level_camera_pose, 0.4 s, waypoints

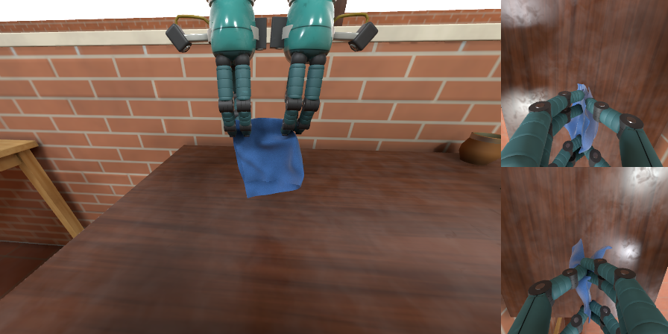R 68 71 271, -4 100 1, -3 1 -100, 0, tips 0 -5 143, 12 3 144, -12 8 146. L -18 72 270, 3 100 1, 2 -1 100, 0, tips 0 9 144, 12 -8 146, -12 -8 146. Base. Head 0 29. Camera 260, 0 48 88, 100 0 0
R517518318496600501497501400000t500500500i500500500m500500500 L496518318503600501502499600000t500500500i500500500m500500500 B500500500 E500500

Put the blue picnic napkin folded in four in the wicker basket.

R517513329497600501496501400000t500507497i500496498m500491497 L496513328502600501504499600000t500491496i500507497m500508497
